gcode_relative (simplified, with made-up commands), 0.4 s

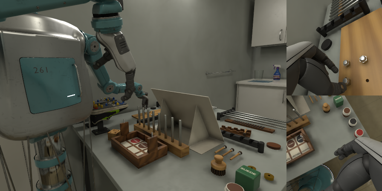R 412 -6 378, -72 23 -65, 69 19 -70, 96, tips 15 -12 123, 21 106 124, 4 106 125. L 12 794 56, 0 0 -100, 11 -99 0, 14, tips 15 -26 124, 15 -67 125, 7 -43 74. Base. Camera 726 -335 416, -53 83 -18, 84 53 -4

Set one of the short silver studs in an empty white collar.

T2 G91 G1 X-0.7 Y-0.2 Z-19.9 A0.0 B0.0 C-0.5 S14.3
